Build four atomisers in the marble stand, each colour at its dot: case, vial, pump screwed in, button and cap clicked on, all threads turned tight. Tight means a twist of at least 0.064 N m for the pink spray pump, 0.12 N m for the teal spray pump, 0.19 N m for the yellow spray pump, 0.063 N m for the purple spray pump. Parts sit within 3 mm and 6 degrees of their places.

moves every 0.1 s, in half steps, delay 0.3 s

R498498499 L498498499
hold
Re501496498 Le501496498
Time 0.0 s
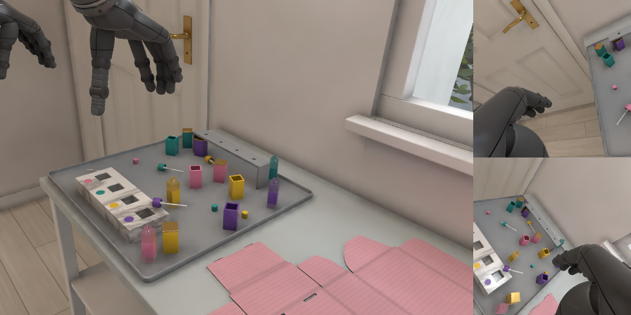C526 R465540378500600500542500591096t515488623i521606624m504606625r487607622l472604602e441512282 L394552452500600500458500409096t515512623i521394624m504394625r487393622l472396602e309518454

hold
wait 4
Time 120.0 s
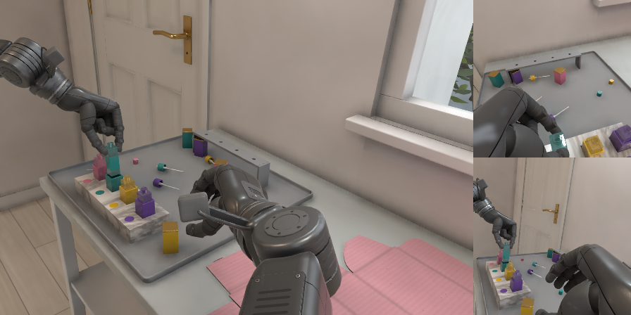C526 R490577365446570546510450586036t515521624i521572625m504572625r488573622l472575609e494555248 L442585430537586463431499428010t517475624i518445626m506455562r490457556l478458551e331545455

hold
L499498498
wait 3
L498498499505500503500
L499498498508498506500
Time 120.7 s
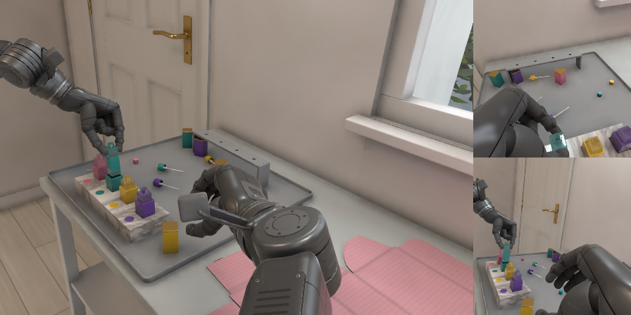C526 R490577365446570546510450586036t515521624i521572625m504572625r488573622l472575609e494555248 L442585430537585463431499428010t517475624i518445626m506455562r490457556l478458551e332545455

L499498496510498508500
L499498498510498506500
hold
L498496499502500501500
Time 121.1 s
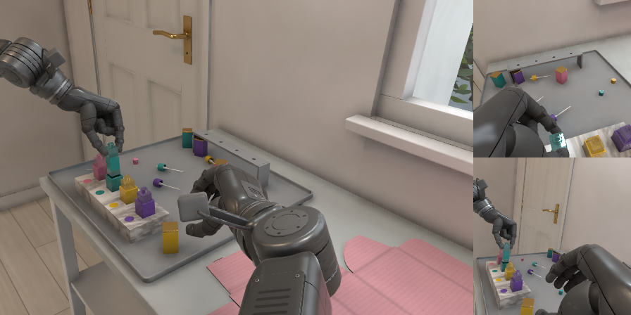C526 R490577365446570546510450586036t515521624i521572625m504572625r488573622l472575609e494555248 L442585430535588466431499427010t517475624i518445626m506455562r490457556l478458551e333544456

hold
hold
hold
L500498500
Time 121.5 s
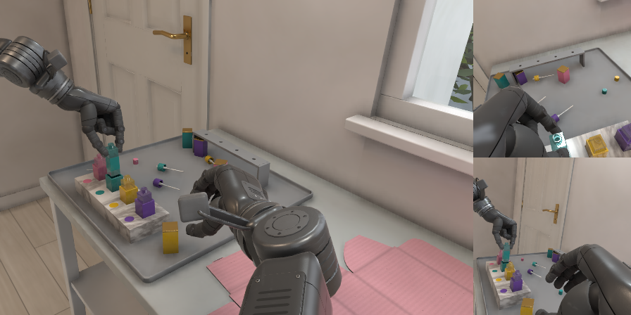C526 R490577365446570546510450586036t515521624i521572625m504572625r488573622l472575609e494555248 L442585430533589470432501427010t517475624i518445626m506455562r490457556l478458551e335544456

hold
L500502500
L498504499
L498506499
L498506499
L498506501
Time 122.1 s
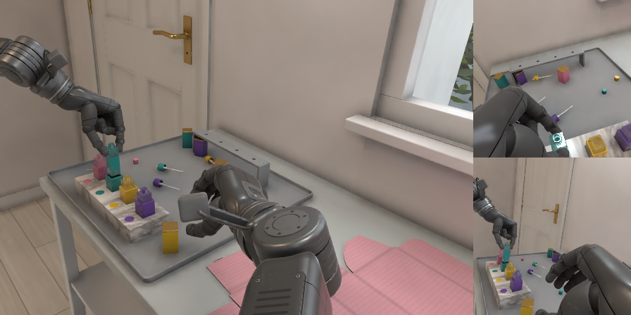C526 R490577365446570546510450586036t515521624i521572625m504572625r488573622l472575609e494555248 L442585430533589470432501427010t517475624i518445626m506455562r490457556l478458551e335544456

L498506501
L498504501
hold
hold
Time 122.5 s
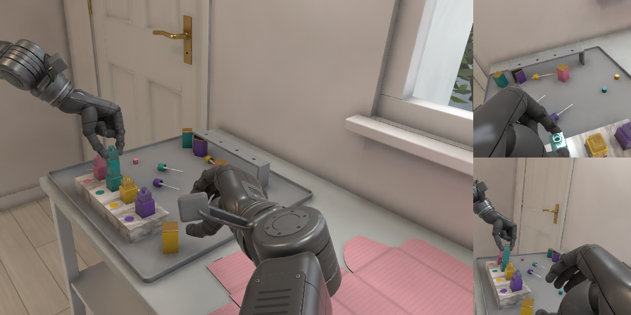C526 R490577365446570546510450586036t515521624i521572625m504572625r488573622l472575609e494555248 L442587430533589470432501427010t517475624i518445626m506455562r490457556l478458551e335545456

hold
L498506499
L498514499502500499500
L498522499
L498526499
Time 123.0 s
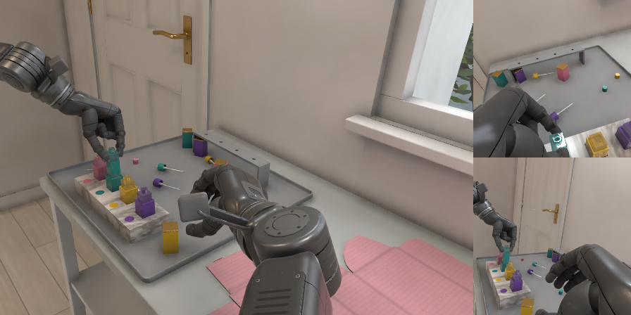C526 R490577365446570546510450586036t515521624i521572625m504572625r488573622l472575609e494555248 L442588430533589470432500427010t517475624i518445626m506455562r490457556l478458551e335545456

L498530499
L498528499e502504501
L498522499e502502501
L498512501
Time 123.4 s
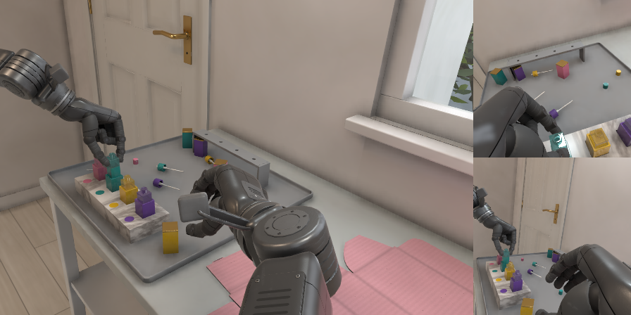C526 R490577365446570546510450586036t515521624i521572625m504572625r488573622l472575609e494555248 L442592430533590470432501427010t517475624i518445626m506455562r490457556l478458551e335547456

hold
L498500501
hold
hold
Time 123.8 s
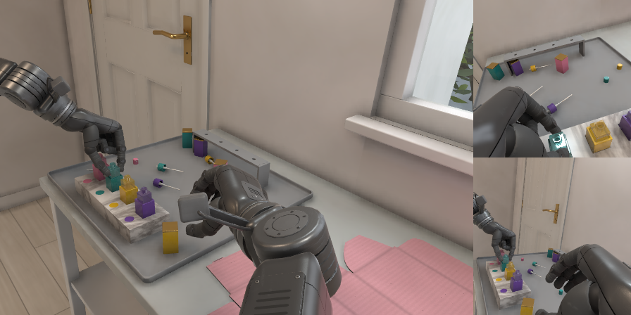C526 R490577365446570546510450586036t515521624i521572625m504572625r488573622l472575609e494555248 L442596429533590470431501427010t517475624i518445626m506455562r490457556l478458551e335548456

hold
Lt501493498i500507497
Lt500501500i500501500
Li500499500
Lt500501500i500499500
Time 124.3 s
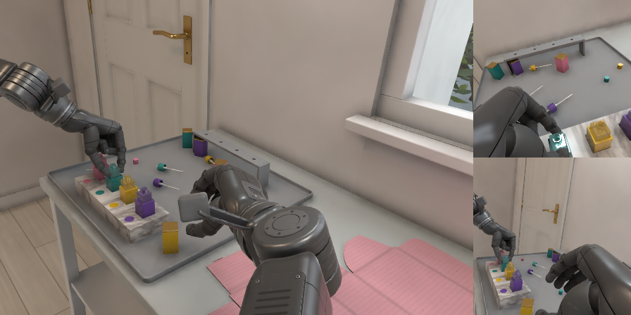C526 R490577365446570546510450586036t515521624i521572625m504572625r488573622l472575609e494555248 L442597430533590470432501427010t517475624i518445626m506455562r490457556l478458551e335548456

Lt500502500i500498500
Lt500502500i500497500
Lt499507500i499488499m500501504r500502503l500501503
Lt499509500i498484499m500501506r500503504
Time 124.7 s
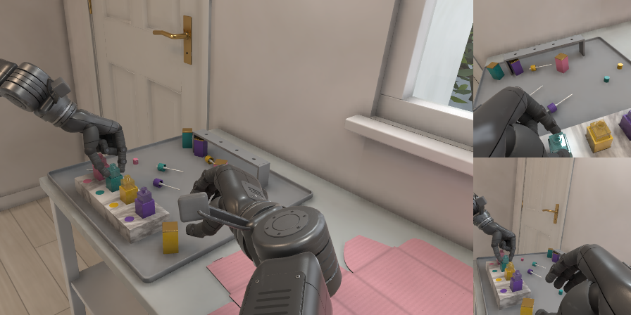C526 R490577365446570546510450586036t515521624i521572625m504572625r488573622l472575609e494555248 L442597430533590470432501427013t517477624i518443626m506455562r490457556l478458551e335548456

Lt499506500m500500506r500502506l501502506
Lt499501500m500500506l500501503
Lt499497500i499498500m500500506l500500503
Lt499496500r500500502l500500502
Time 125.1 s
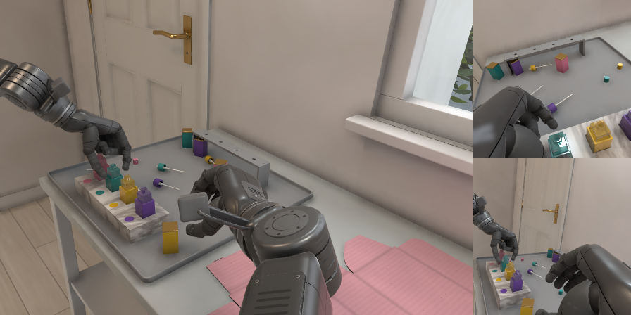C526 R490577365446570546510450586036t515521624i521572625m504572625r488573622l472575609e494555248 L442597430533590470432501427027t516484624i517429625m506456567r490460559l478459554e335548456

L499486502500498500500t499493500i499504500r500500503l501501503
L501466510500496500500t500495500m500500501r500500503
L507460535498488499500t500495500i500504500
L517478572495476495500t500498500
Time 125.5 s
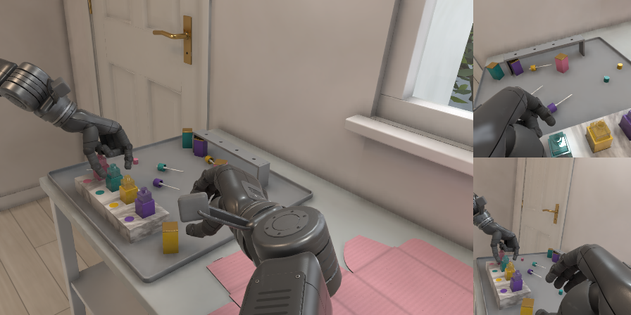C526 R490577365446570546510450586036t515521624i521572625m504572625r488573622l472575609e494555248 L442597430533590470432501427026t515482624i515426625m506456574r490460564l478460558e335548456

L522504600492464492500t501493499i501507499m500500499r500500499l500500499
L525522611491460490500t501492498i501508498m500500497r500500497l501500497
L526532607493460489500t501492498i501508498m500500497e515518502
L526538599493462489500t499503501i499496501m500500502r500500502l500500501e521518503
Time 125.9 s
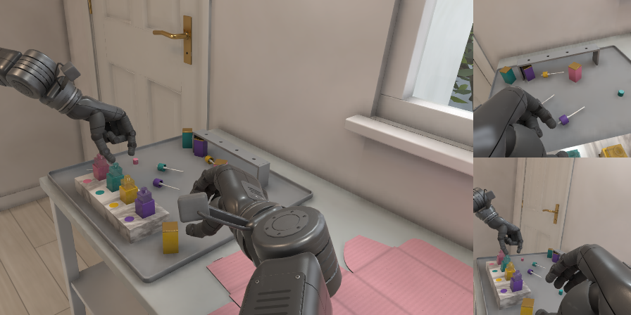C526 R490577364446570547510450586036t515521624i521572625m504572625r488573622l472575609e494555248 L444591439538588472440500420019t515477624i515430625m506457574r490460566l479461559e335546456

L524540583495466489500m500500502r500500502
L519540557498474492500m500500502r500500502l500500502
L513530532499484496500
L507516513499492498500t500501500
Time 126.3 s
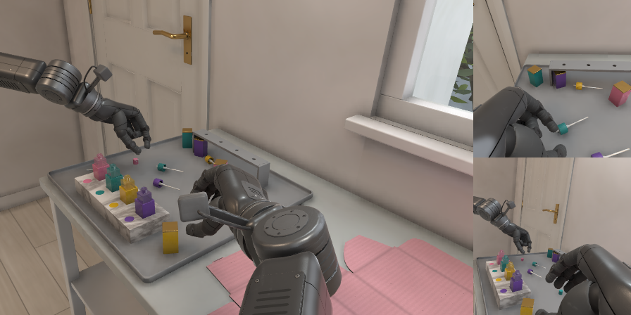C526 R490577365446570546510450586036t515521624i521572625m504572625r488573622l472575609e494555248 L450598459550584478462499407012t515472624i516434625m506457573r490460565l479461558e338550456

hold
hold
hold
L498498499
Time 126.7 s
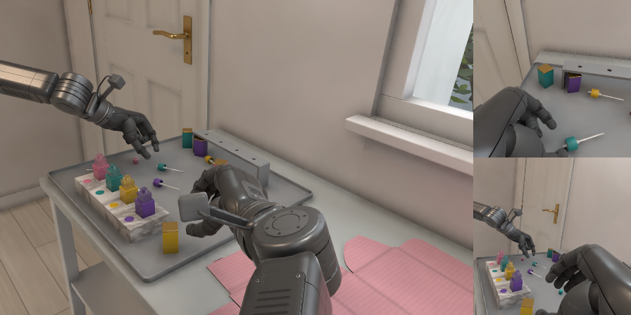C526 R490577365446570546510450586036t515521624i521572625m504572625r488573622l472575609e494555248 L453603466554582483472498404016t515475624i515431625m506457574r490460566l479461559e341554457

L499500498
L507514496499502498500
L519530493
L523538492499502498500
L521534492
L517524493
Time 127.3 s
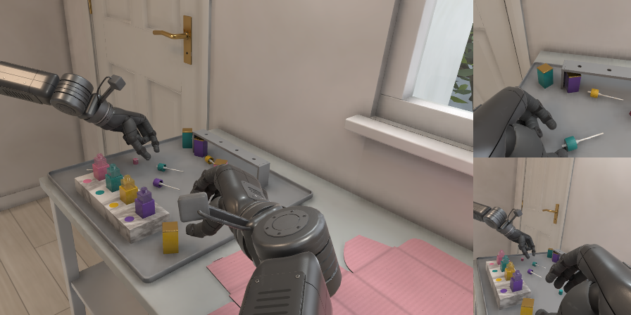C526 R490577365446570546510450586036t515521624i521572625m504572625r488573622l472575609e494555248 L453603465554582483472499404016t515475624i515431625m506457574r490460566l479461559e342554457

L513518494
L507510496
hold
hold
